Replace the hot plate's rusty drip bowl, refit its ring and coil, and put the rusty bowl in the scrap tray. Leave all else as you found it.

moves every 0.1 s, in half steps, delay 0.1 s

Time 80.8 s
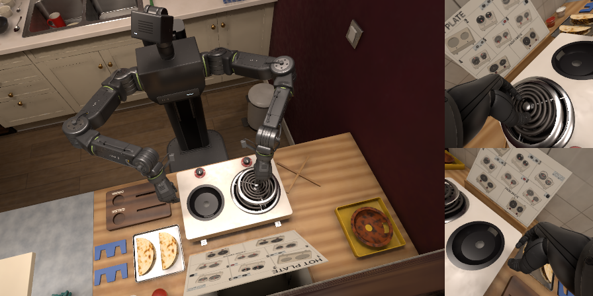C560 R441745341516598515533509406014t513521604i513558605m505537563r492534556l482533550e357701389 L518749360486598516498483599017t512482605i513442605m506464562r492466555l482468550e548695447

R622506538500506500500 L616508543489474507500t500494500i500503500
R622508538498506498500 L595520536489478507500t501488498i502508498m500500499r500500498l500500499
R620508538498506498500e616500494 L562538525t500500501i500498500m500500501r500500501l500500501
R618508538498508498500e617498502 L531550513t500503501i499494501
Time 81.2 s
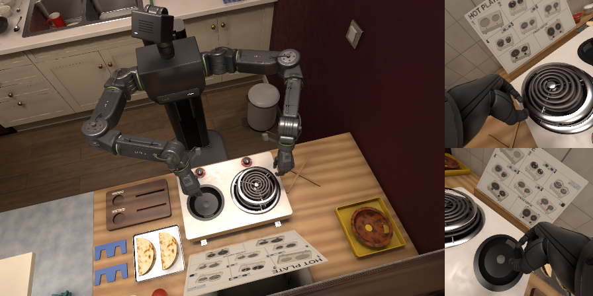C560 R466746348517598514529509405014t513521604i513558605m505537563r492534556l482533550e375700385 L541751367478597505482491598003t513473603i514451604m505464561r492466554l482467549e555700462

R615508537e615498510 L508540505
R611510535500506498500 L498522502500498500500
R599518532500506498500
R581528527
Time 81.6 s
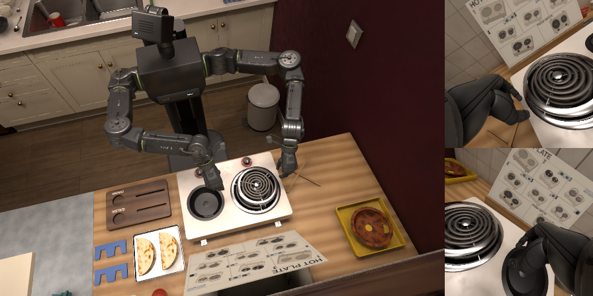C560 R486748354518597514525509404014t513521604i513558605m505537563r492534556l482533550e395700386 L543757368477597504480491598012t513479605i513443605m505464563r491466556l482467550e556703464

R550542518
R523550508
R504538502
R498520500
